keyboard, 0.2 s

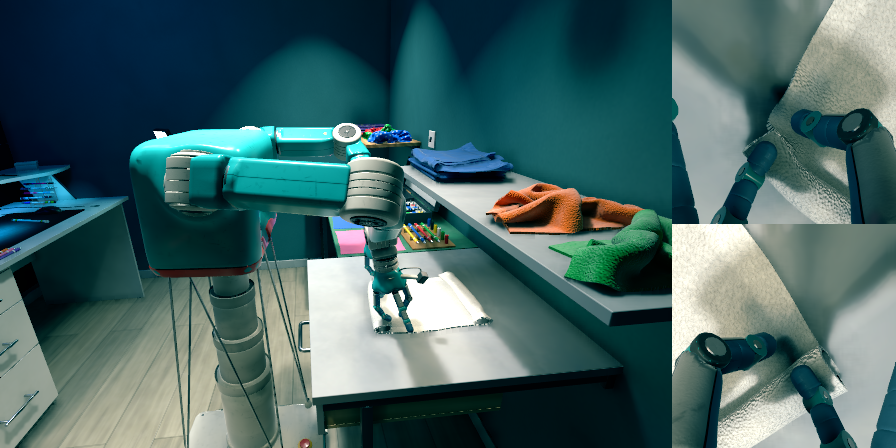R 129 508 750, 16 98 -9, -96 14 -24, 18, tips 0 -16 123, 96 0 109, 0 16 123, -97 0 108. L 125 508 969, 16 98 11, 98 -14 -17, 18, tips 0 15 123, 93 0 111, 0 -16 123, -96 0 108. Base. Camera 1298, -1 33 94, 100 3 0

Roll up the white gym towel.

R> a12 r4 i1 q1 l5 x1 L> a13 r4 s1 l6
